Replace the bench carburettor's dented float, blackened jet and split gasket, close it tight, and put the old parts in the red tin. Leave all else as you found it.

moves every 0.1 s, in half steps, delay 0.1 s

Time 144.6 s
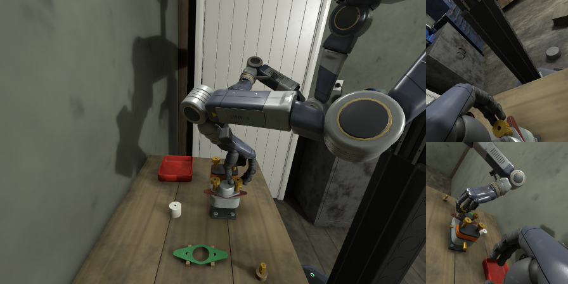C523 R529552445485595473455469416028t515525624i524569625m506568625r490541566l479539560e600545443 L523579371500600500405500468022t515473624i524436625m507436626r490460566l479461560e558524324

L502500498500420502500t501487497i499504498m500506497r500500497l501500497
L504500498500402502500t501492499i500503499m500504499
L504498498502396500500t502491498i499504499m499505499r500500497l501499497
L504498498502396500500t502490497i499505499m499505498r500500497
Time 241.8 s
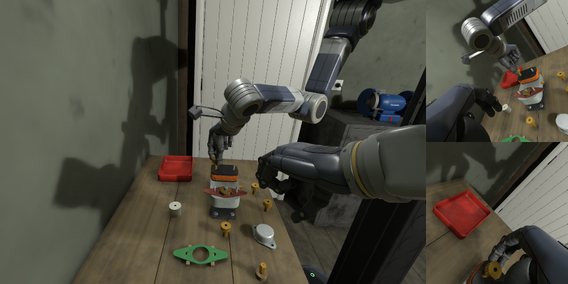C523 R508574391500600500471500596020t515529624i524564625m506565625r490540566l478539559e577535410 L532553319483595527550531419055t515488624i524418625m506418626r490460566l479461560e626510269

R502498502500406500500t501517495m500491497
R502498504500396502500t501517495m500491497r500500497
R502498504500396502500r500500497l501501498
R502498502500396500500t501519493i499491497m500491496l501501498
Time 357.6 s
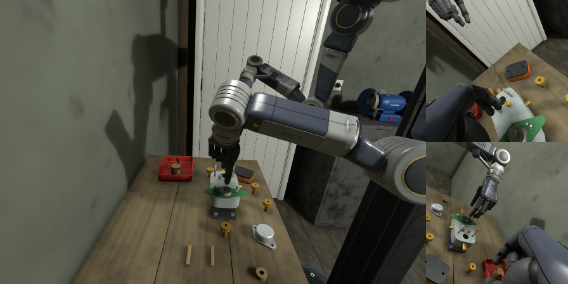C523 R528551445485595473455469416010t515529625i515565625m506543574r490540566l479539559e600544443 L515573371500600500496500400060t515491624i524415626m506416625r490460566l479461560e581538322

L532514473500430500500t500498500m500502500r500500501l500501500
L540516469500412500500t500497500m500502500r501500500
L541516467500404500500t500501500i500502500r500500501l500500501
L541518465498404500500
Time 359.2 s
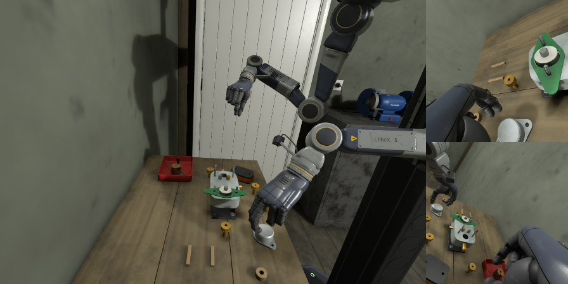C523 R528551444485595473455469416010t515529625i515565625m506543574r490540566l479539559e599544443 L540595349500600500587500550055t515488624i523418626m506418625r490460566l478461560e639538340

hold
hold
L502512498
L502526498
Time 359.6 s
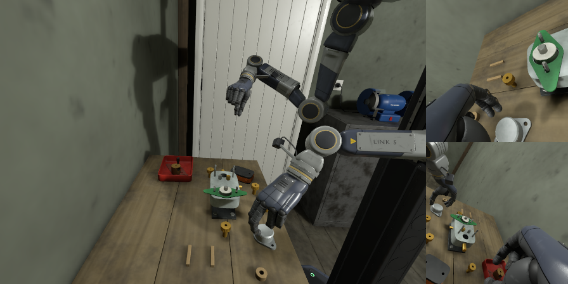C523 R528551444485595473455469416010t515529625i515565625m506543574r490540566l479539559e599544443 L540596349500600500587500549055t515488624i523418626m506418625r490460566l478461560e639538340

L502532498
L502526498
L502514500
hold
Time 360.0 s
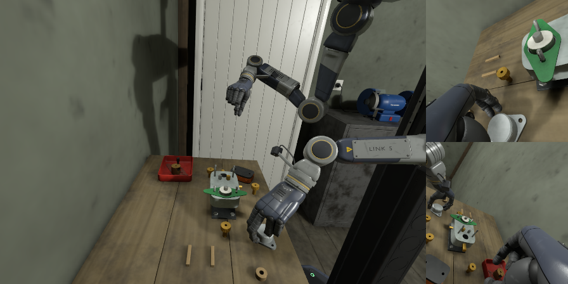C523 R528551444485595473455469416010t515529625i515565625m506543574r490540566l479539559e599544443 L540602349500600500587500549055t515488624i523418626m506418625r490460566l478461560e638539339

L502500500
Lt500496500i500504500m500504500
Lt500489500i500511500m500511500
Lt500495500i500502500m500503500r500500499l501500499
Li500503500m500502500r500501500l501500500
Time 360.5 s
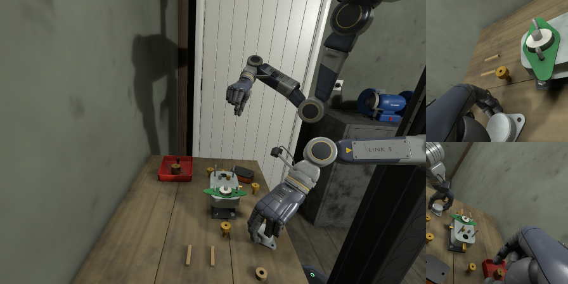C523 R528551444485595473455469416010t515529625i515565625m506543574r490540566l479539559e599544443 L540602349500600500587500549042t515482625i523425626m506425626r490460566l478461560e638539339

Lt500497499i500504499m500502499
Lt501489498i500509498m500507498r500500498l500500498
Lt501482497i499511498m500510498r500500497
Lt502480496i499511498m500510498l501500497
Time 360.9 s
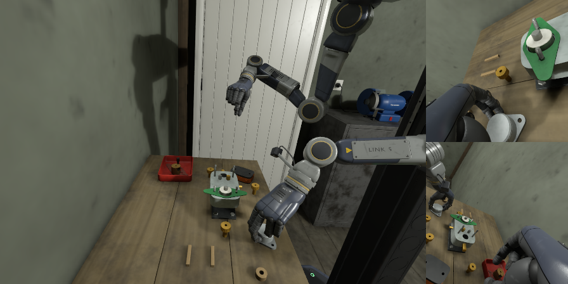C523 R528551444485595473455469416010t515529625i515565625m506543574r490540566l479539559e599544443 L540602349500600500587500549040t515481624i524427625m506426625r490460565l479461559e638539339

Lt502480496r500500497l501499497
Lt502479495i499511498r500500497
Lm500509497l500500498
Lr500500497l500500498
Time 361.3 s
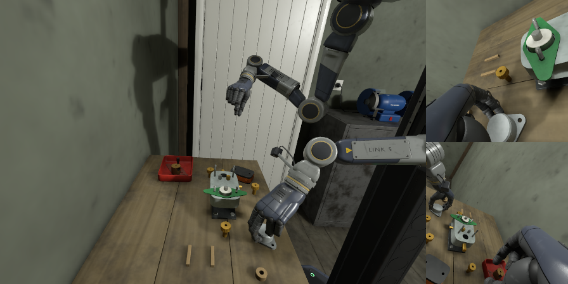C523 R528551444485595473455469416010t515529625i515565625m506543574r490540566l479539559e599544443 L540602349500600500587500549039t515481624i524427625m506427625r490460561l479460555e638539339

hold
L502494500t501480496r500499497l500499498
L502474500
L502452500
L496428504500492500500r500499499l500499498
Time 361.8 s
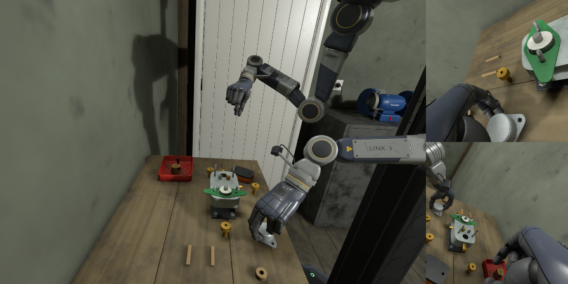C523 R528551444485595473455469416010t515529625i515565625m506543574r490540566l479539559e599544443 L540600349500600500587500549039t515481624i524427625m506427625r490460558l478459553e639539339

L489418511500484500500
L479436518500476500500
L472460524502468500500r500499499
L470474525502462500500
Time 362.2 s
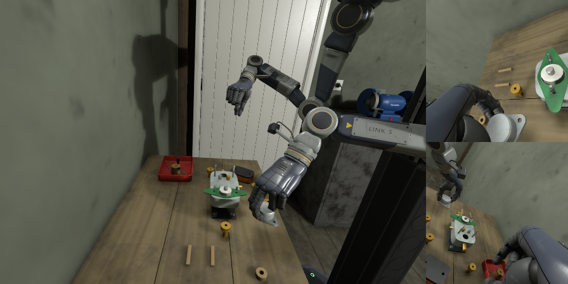C523 R529551444485595473455469416010t515529625i515565625m506543574r490540566l479539559e599544443 L537585352500600500581500559039t515481624i524427625m506427625r490459557l478459551e632541336

L472478522500462498500e341510421
L476478520498464498500t502480495r499498499
L476480524500468500500
L476482524502468500500
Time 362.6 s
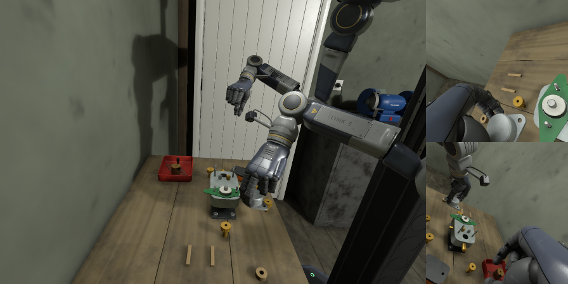C523 R528551444485595473455469416010t515529625i515565625m506543574r490540566l479539559e599544443 L531580357500600500562500579039t515481624i524427625m506427625r490458556l478458551e601543322

L478484524502468498500
L478484524500470500500
L476482522500470500500e458484546
L476482520502474500500e491496567
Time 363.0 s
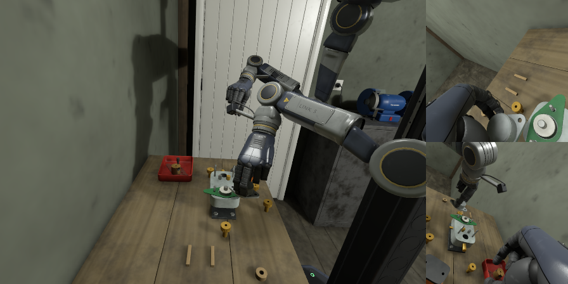C523 R528551444485595473455469416010t515529625i515565625m506543574r490540566l479539559e599544443 L525577362500600500541500591039t515481624i524427625m506427625r490457556l478458551e583539325

L483488515502478500500e514504573
L487492511500480500500e516500569
L487492511498480500500e509494563
L487490513500480500500e501488558
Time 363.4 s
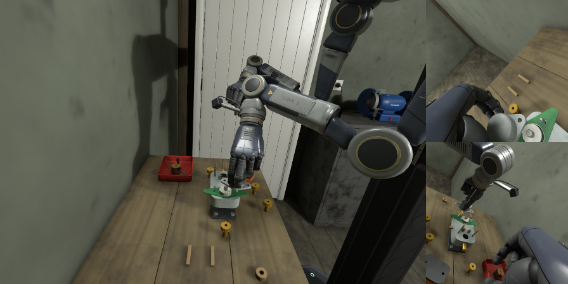C523 R528551445485595473455469416010t515529625i515565625m506543574r490540566l479539559e599544443 L520574366500600500524500597039t515481624i524427625m506427625r490457556l478458551e583538340

L487490511500480502500e496486552
L485494511500480502500e494482549
L487506513500480500500e487480543
L489516513500482500500
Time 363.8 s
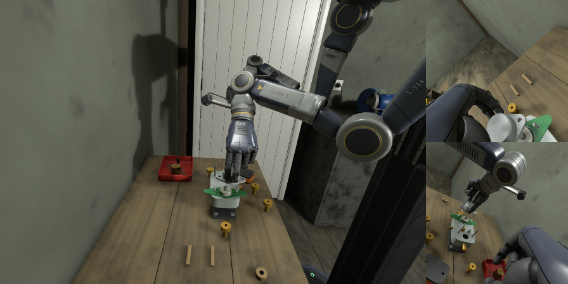C523 R528551445485595473455469416010t515529625i515565625m506543574r490540566l479539559e599544443 L517572369500600500509500600039t515481624i524427625m506427625r490457556l478458551e582535352

L493524507
L498526500
L502516496
hold
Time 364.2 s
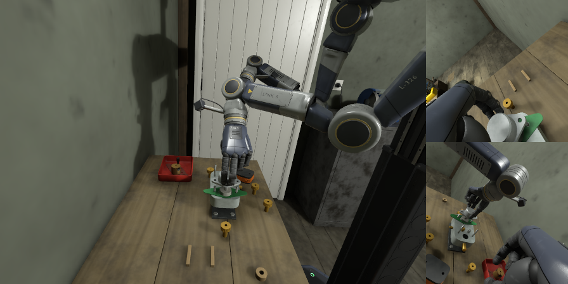C523 R528551445485595473455469416010t515529625i515565625m506543574r490540566l479539559e599544443 L515577371500600500501500600039t515481624i524427625m506427625r490457556l478458551e580533356

hold
hold
L504504498502498500500
L504510496
